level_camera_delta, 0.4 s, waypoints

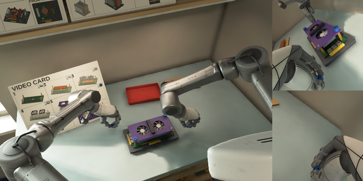R 221 862 597, 0 100 0, 98 0 22, 6, tips 17 42 133, 25 61 134, 7 66 135, -11 46 60. L -149 862 604, 0 100 1, -97 0 -23, 7, tips 17 -41 133, 25 -64 134, 6 -63 134, -11 -46 60. Base. Camera 1734, -2 72 70, 100 3 0

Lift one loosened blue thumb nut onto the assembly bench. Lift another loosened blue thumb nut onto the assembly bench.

R511533504500532500495t496523490i498493497m500485492r500500500 L491532502500533500493t498479491i498511496m500511495r500501501 B500500500
